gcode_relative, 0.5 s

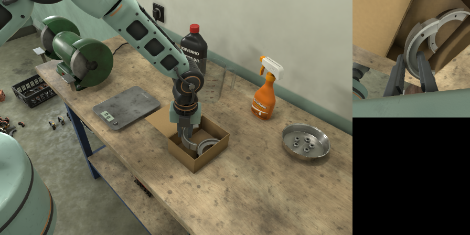R 250 -545 76, 0 0 -100, -4 -100 0, 20. Camera -323 -549 704, 73 4 -69, 5 -100 -1

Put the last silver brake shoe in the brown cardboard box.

G91 G1 X-0.3 Y-0.5 Z-60.1 A0.0 B0.0 C0.5 S0.0
